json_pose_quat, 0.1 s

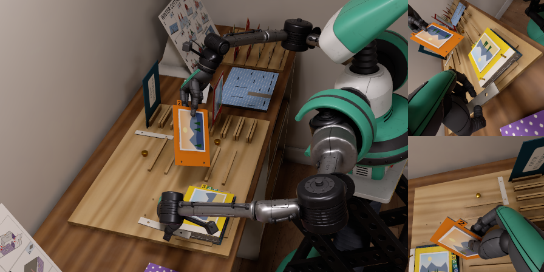R 500 156 1021, -38 62 -68, 83 -10 -55, 0, tips 15 38 124, 24 54 126, 6 54 125, -10 42 56, -22 42 51. L 347 508 909, 29 8 -95, -25 97 0, 8, tips 18 -30 107, 18 -62 108, 6 -44 65, -10 -42 58, -22 -41 53. Base. Camera -208 1284 1923, 41 -69 -60, -86 -51 0
{"right": {"position": [0.500, 0.156, 1.021], "rotation": [0.396, -0.741, -0.542, -0.033], "gripper": 0.000, "thumb": [0.015, 0.038, 0.124], "index": [0.024, 0.054, 0.126], "middle": [0.006, 0.054, 0.125], "ring": [-0.010, 0.042, 0.056], "little": [-0.022, 0.042, 0.051]}, "left": {"position": [0.347, 0.508, 0.909], "rotation": [0.153, -0.127, 0.980, 0.022], "gripper": 0.008, "thumb": [0.018, -0.030, 0.107], "index": [0.018, -0.062, 0.108], "middle": [0.006, -0.044, 0.065], "ring": [-0.010, -0.042, 0.058], "little": [-0.022, -0.041, 0.053]}, "base": [0.000, 0.000, 0.000]}

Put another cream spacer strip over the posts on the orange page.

{"right": {"position": [0.478, 0.174, 1.013], "rotation": [0.445, -0.756, -0.481, -0.012], "thumb": [0.017, 0.051, 0.120], "index": [0.022, 0.048, 0.124], "middle": [0.006, 0.048, 0.122], "ring": [-0.010, 0.042, 0.057], "little": [-0.021, 0.041, 0.052]}, "left": {"position": [0.347, 0.507, 0.909], "gripper": 0.000, "thumb": [0.018, -0.033, 0.105], "index": [0.019, -0.058, 0.106], "middle": [0.006, -0.045, 0.065], "ring": [-0.011, -0.042, 0.057], "little": [-0.021, -0.041, 0.053]}}
